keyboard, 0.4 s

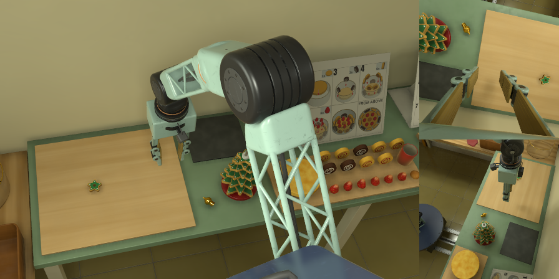R -22 1268 887, -1 100 7, -95 2 -30, 56. Base. Camera 1424, 6 80 60, 100 -8 0

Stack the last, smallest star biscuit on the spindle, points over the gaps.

> a92 f29 s14 k2 q3 l1
